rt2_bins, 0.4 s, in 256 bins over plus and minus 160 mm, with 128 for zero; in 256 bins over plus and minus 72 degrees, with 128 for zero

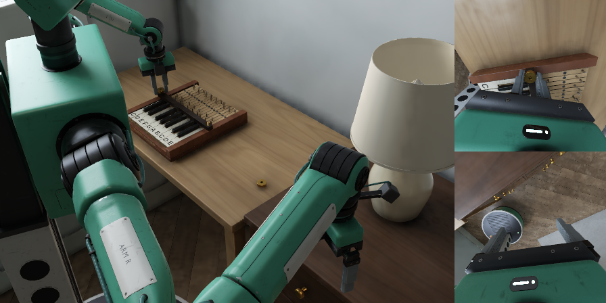R 416 -479 1058, 0 0 -100, 0 -100 0, 110. L 337 553 853, 0 -1 -100, 100 0 0, 24. Base. Camera 61 -1060 1824, 23 76 -61, 94 -33 -5

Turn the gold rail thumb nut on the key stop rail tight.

0 128 128 128 128 128 128 0 128 128 128 128 128 121 212 128 128 128
